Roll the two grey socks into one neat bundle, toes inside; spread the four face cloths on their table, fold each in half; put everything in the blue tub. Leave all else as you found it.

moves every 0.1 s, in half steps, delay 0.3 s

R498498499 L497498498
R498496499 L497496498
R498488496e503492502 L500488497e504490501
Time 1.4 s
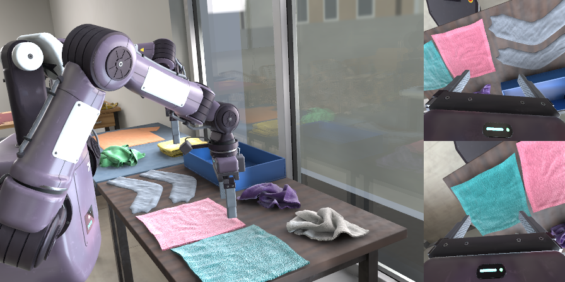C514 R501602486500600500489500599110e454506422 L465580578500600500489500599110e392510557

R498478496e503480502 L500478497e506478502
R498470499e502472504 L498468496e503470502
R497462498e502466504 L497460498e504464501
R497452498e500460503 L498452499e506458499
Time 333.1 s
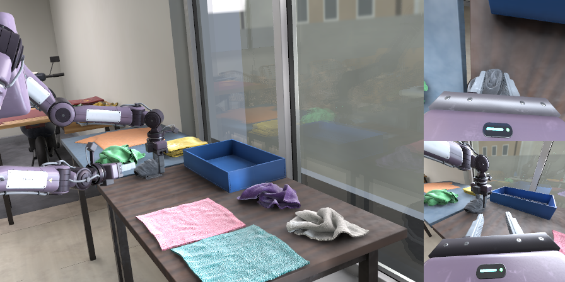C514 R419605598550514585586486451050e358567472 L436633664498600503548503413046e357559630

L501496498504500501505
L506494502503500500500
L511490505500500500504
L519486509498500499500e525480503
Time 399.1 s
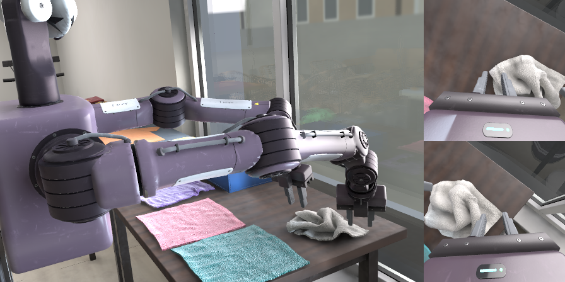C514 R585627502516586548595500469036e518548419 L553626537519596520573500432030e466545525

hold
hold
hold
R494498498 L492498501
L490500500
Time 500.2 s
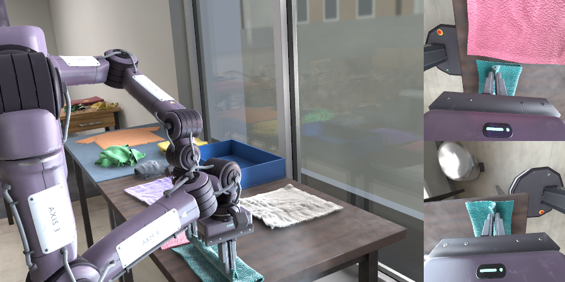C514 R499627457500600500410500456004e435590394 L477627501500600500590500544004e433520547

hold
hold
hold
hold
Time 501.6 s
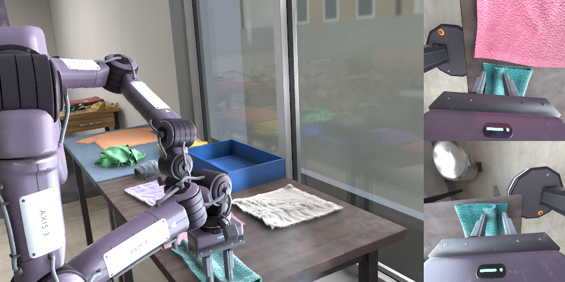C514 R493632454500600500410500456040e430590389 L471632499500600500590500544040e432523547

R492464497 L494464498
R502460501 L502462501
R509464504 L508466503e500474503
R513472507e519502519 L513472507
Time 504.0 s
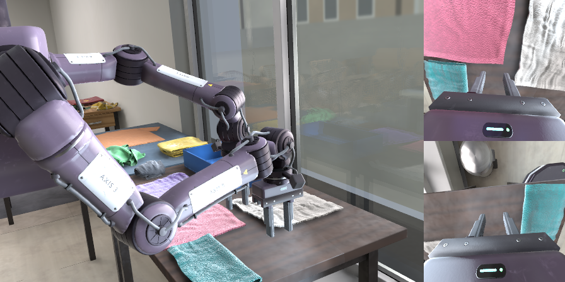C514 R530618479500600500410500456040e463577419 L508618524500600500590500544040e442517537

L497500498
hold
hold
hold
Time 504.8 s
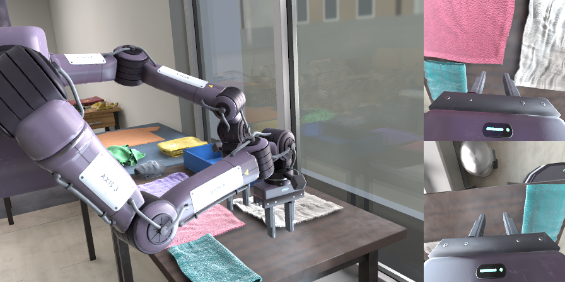C514 R531619480500600500410500456040e464577419 L509619524500600500590500544040e443517537

B511546501
B512552501
B513555501
B513554500
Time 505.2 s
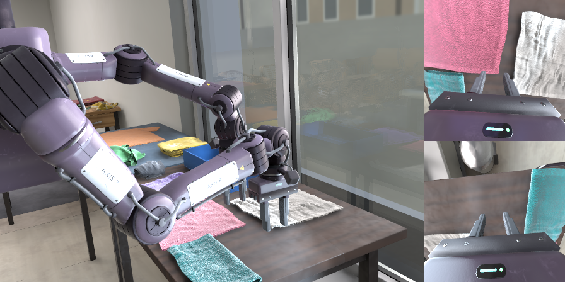C514 R528619491500600500410500456040e461577429 L506619535500600501590500544040e440517546

B512550500
R499498494 B511544500
B509535501
B506523501
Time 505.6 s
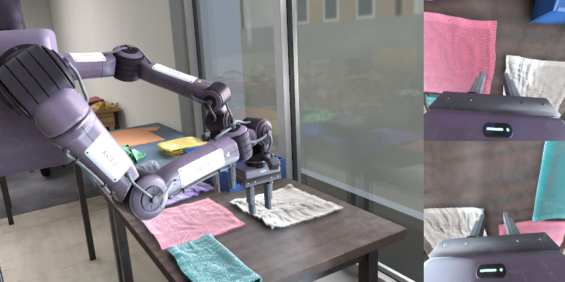C514 R523619514500600500410500455040e456577453 L501619558500600500589500545040e435517570

B502510500
hold
hold
hold
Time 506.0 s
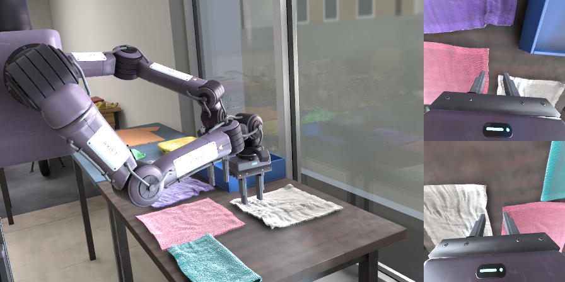C514 R519619531500600499411500455040e452577469 L497619576500600500589500545040e431517587

hold
hold
hold
hold
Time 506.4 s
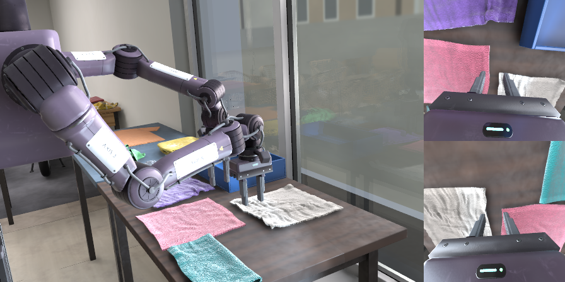C514 R519619529500600500410500455040e452577469 L497619573500600501590500545040e431517587

hold
hold
R472516502 L472514502
R445532504 L446532506
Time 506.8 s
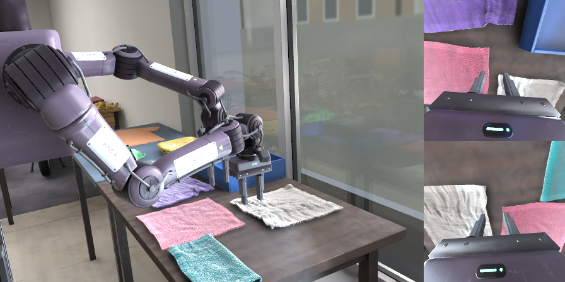C514 R519619530500600500411500455040e452577470 L497619574500600500589500545040e431517587

R442536505 L441536506
R452532505 L450532504
R466532500 L464532501
R480532498 L480530500
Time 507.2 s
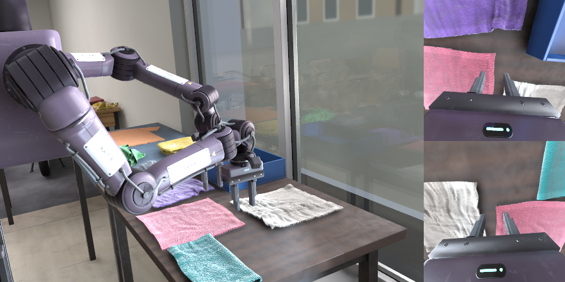C514 R512623531500600500411500455040e448580468 L490624575500600500589500545040e427518591

R491532499 L490530500
R496528499 L496530499
R498522499 L498524499
R497518498500500500488 L497516498500500500489
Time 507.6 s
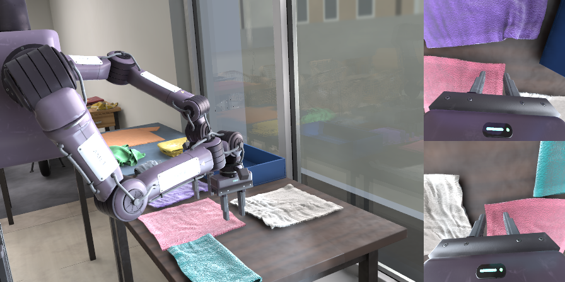C514 R505631531500600500410500455040e443583465 L483631576500600500589500545040e423522595

R495508496 L495506496
R492502494500500500490 L492502494500500500490
R489502492 L487502493
R486502492 L486502492500500500490
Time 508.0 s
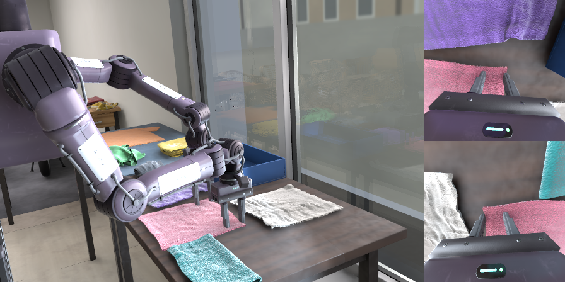C514 R505636531500600500410500455040e443583465 L483635576500600500589500545040e424525594

R486502492 L486502492500500500490
R489502492 L487502493500500500490
hold
R498502496500500500490 L495502496500500500491
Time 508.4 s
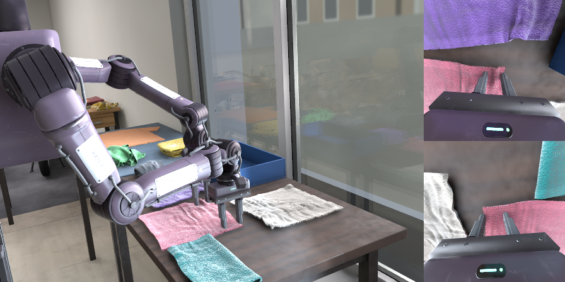C514 R503636531500600500411500455040e442584464 L481635575500600500589500545030e423525595

R500502497500500500490 L497502498500500500491
R498502496500500500490 L497502498500500500491
R498502496500500500490
R500502497500500500490
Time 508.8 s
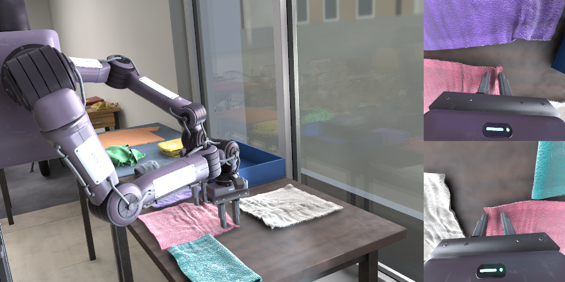C514 R502636530500600500411500455030e441584463 L480635574500600500589500545019e422525596

R500502497500500500490 L497502498500500500495
R500502497500500500490 L497502498500500500495
R500502497500500500493
R500502497500500500495
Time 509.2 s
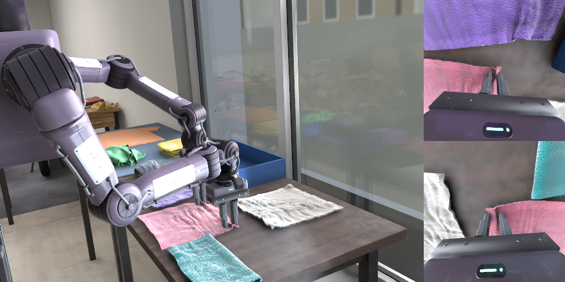C514 R502636530500600500411500455020e440584463 L480635574500600500589500545005e422525596

R500502497500500500495
R500502497500500500495 L498502499500500500490
hold
hold
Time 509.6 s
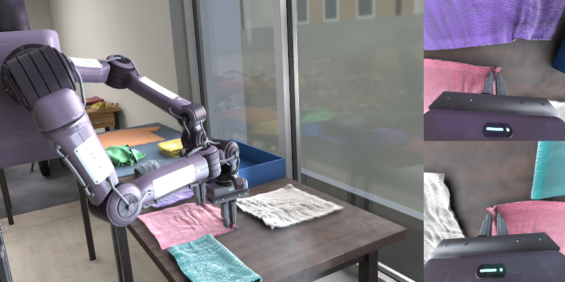C514 R502636530500600500411500455011e440584463 L480635574500600500589499545005e422525596

hold
R500502497500502500490
hold
R500502497500500500500
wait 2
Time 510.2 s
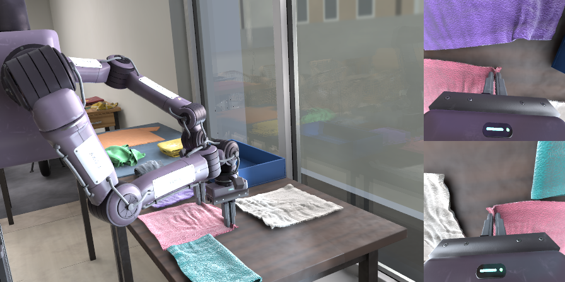C514 R502636530500600500410500455005e440584463 L480635574500600500590500545004e422525596

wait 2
R495488494 L491488496
R487474491 L483476493e493482510
R481468489 L480468490
R477466488 L478464489
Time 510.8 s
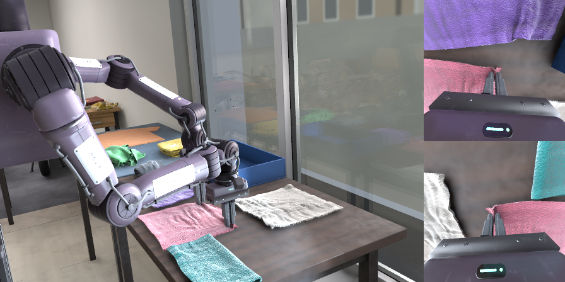C514 R502635530500600500411500455004e440584463 L480635574500600500590500545004e422525596

R473466486 L474464488
R472466484 L471466486
R467468484 L467468484
R466470483 L466470483
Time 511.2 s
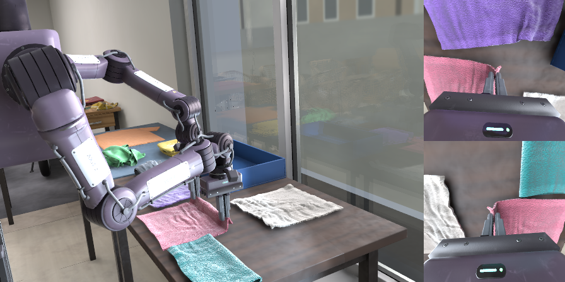C514 R498628528500600500410500455004e438585461 L476628572501600500590499545004e419521599

R464474481 L463474483
R461478482 L461476482
R461482482 L461482482
R462488480 L461488482e489490509
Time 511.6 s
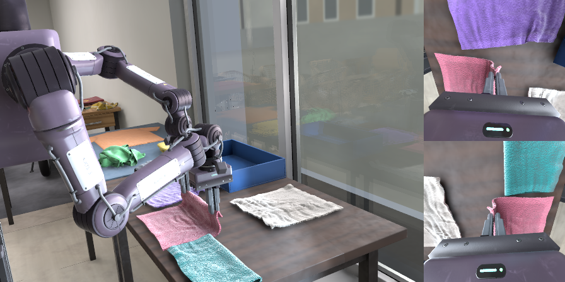C514 R491622524500600500410500455004e434587457 L469622569501600500590499545004e414517603

R462498480 L462498480
R462506480 L461506482
R461512482 L461512482
R463516483 L464516481
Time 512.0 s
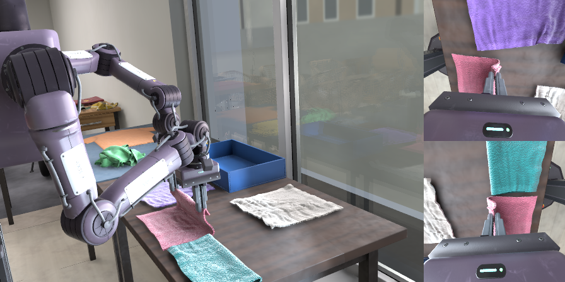C514 R483619521500600500411500455004e429589452 L461619566501600500590499545004e410515606

R467520484 L467520484
R472522484 L471522486
R473526486 L473524486
R475530487 L475528487
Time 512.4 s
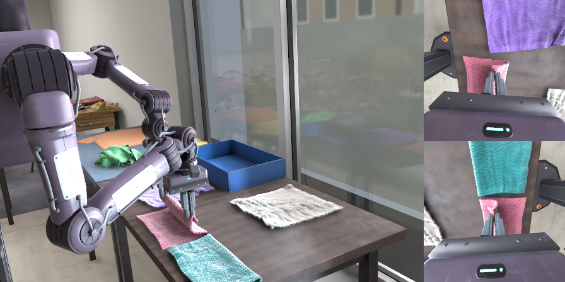C514 R475621517500600500410500456004e424590446 L453621562500600500590500545004e407517608

R475534487 L475534487
R478534489 L478534489
R486522492 L486520492
L495506496
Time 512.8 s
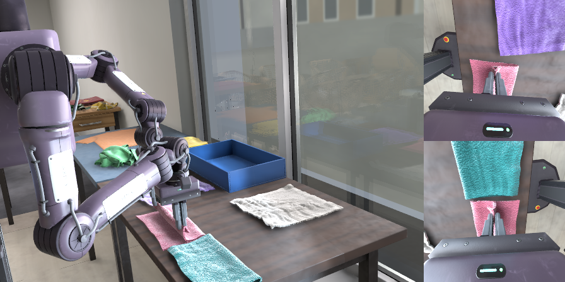C514 R469627515500600500410500455004e420590440 L447627559500600500589500545004e406520608

hold
hold
hold
hold
hold
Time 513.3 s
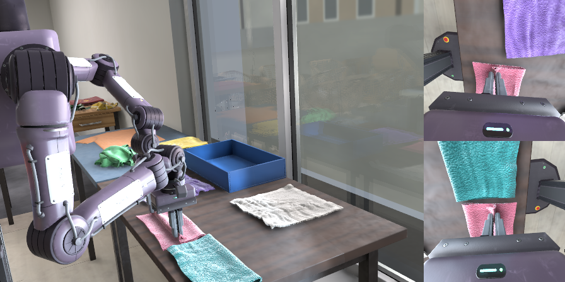C514 R466632513500600500410500455004e418590437 L444632558500600500590500545004e406523608

R497498498 L498496496
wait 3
R497498498500500500510 L497498498500500500510
R495498496500500500523 L495498496500500500523
R492500494 L494498495e504496498
R492500494500500500536 L492500494500500500536e504496498
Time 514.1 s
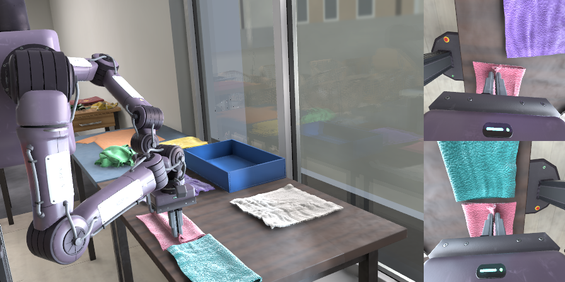C514 R466632513500600500410500455004e418590437 L444632558500600500589500545004e406523608

R490498493 L490500493
R490498493 L487498493
R486492492 L485492494
R483484490 L483484493
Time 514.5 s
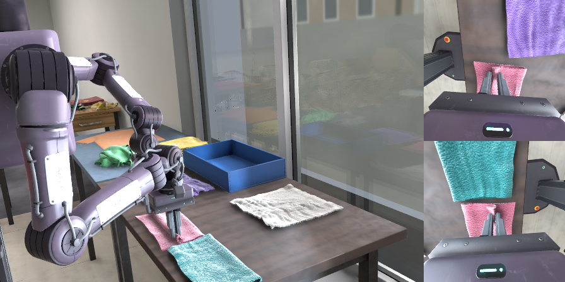C514 R465632513500600500410500455005e417590436 L443631557500600500590500544013e406523608

R483476490 L484474491
R486470492e504502495 L487468491
R495462496e509502504 L494464495
R504460501e509502514 L503462500
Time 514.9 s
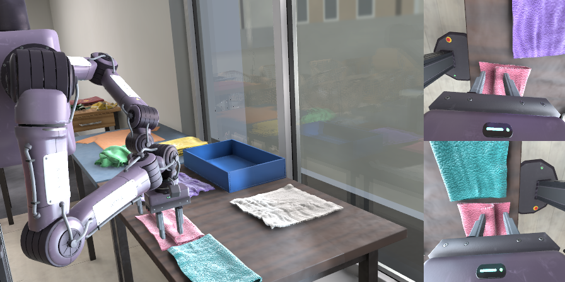C514 R462630511500600500410500455040e416589434 L440630556500600500590500545040e405522608

R509466504e509502521 L509464504
R514472505e511502523 L514472505
R523484506e512502524 L524484505
R533496509 L532496506
